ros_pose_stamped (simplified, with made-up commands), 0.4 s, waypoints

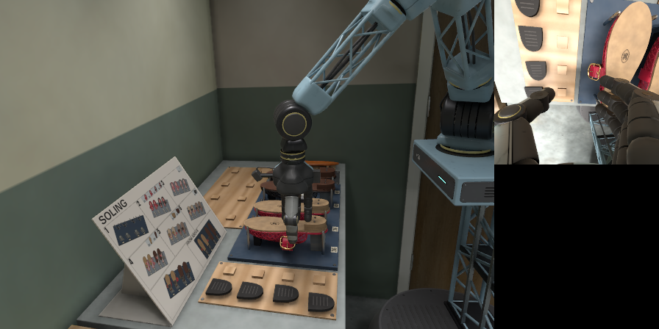R 585 292 133, -1 -3 -100, -12 -99 4, 79, tips 0 -52 175, 30 49 178, 0 50 178, -30 50 178. Camera 593 1146 604, 12 -94 -33, -99 -10 -6
pose: {position: {x: 0.5854, y: 0.2917, z: 0.1333}, orientation: {x: 0.998, y: -0.059, z: -0.003, w: 0.017}}
gripper: {position: 0.0790}
thumb: {thumb_x: 0.0000, thumb_y: -0.0523, thumb_z: 0.1754}
index: {index_x: 0.0303, index_y: 0.0493, index_z: 0.1781}
middle: {middle_x: 0.0000, middle_y: 0.0500, middle_z: 0.1777}
ring: {ring_x: -0.0303, ring_y: 0.0498, ring_z: 0.1778}

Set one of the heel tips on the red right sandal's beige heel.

pose: {position: {x: 0.6116, y: 0.4038, z: 0.0564}, orientation: {x: 0.998, y: -0.059, z: -0.001, w: 0.014}}
gripper: {position: 0.0784}
thumb: {thumb_x: 0.0000, thumb_y: -0.0518, thumb_z: 0.1752}
index: {index_x: 0.0303, index_y: 0.0491, index_z: 0.1780}
middle: {middle_x: 0.0000, middle_y: 0.0503, middle_z: 0.1778}
ring: {ring_x: -0.0303, ring_y: 0.0494, ring_z: 0.1778}
